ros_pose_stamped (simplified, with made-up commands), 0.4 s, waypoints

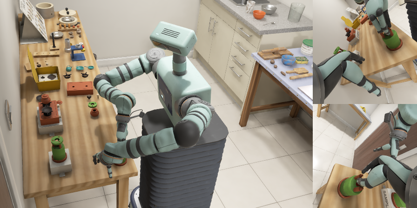R 346 147 107, 0 0 -100, 48 88 0, 9, tips 13 24 104, 13 55 106, 5 37 62. L 451 252 104, -1 0 -100, -37 93 0, 81, tips 13 10 103, 18 -89 104, 3 -90 105. Base. Camera 616 1223 1164, -29 -75 -59, -95 31 7
right_pose: {position: {x: 0.3464, y: 0.1467, z: 0.1067}, orientation: {x: -0.247, y: -0.969, z: 0.000, w: 0.000}}
right_gripper: {position: 0.0093}
right_thumb: {thumb_x: 0.0129, thumb_y: 0.0239, thumb_z: 0.1041}
right_index: {index_x: 0.0128, index_y: 0.0547, index_z: 0.1058}
right_middle: {middle_x: 0.0050, middle_y: 0.0370, middle_z: 0.0622}
left_pose: {position: {x: 0.4506, y: 0.2519, z: 0.1042}, orientation: {x: 0.187, y: -0.982, z: 0.001, w: 0.003}}
left_gripper: {position: 0.0806}
left_thumb: {thumb_x: 0.0127, thumb_y: 0.0104, thumb_z: 0.1033}
left_index: {index_x: 0.0178, index_y: -0.0891, index_z: 0.1043}
left_middle: {middle_x: 0.0035, middle_y: -0.0896, middle_z: 0.1052}
base: {forward: 0.0000, left: 0.0000, turn_left: 0.000}

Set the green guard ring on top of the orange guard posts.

right_pose: {position: {x: 0.3650, y: 0.1064, z: 0.1522}, orientation: {x: -0.260, y: -0.966, z: 0.000, w: 0.000}}
right_gripper: {position: 0.0310}
right_thumb: {thumb_x: 0.0128, thumb_y: 0.0079, thumb_z: 0.1050}
right_index: {index_x: 0.0129, index_y: 0.0715, index_z: 0.1055}
right_middle: {middle_x: 0.0049, middle_y: 0.0370, middle_z: 0.0617}
left_pose: {position: {x: 0.4505, y: 0.2522, z: 0.1043}, orientation: {x: 0.187, y: -0.982, z: 0.000, w: 0.003}}
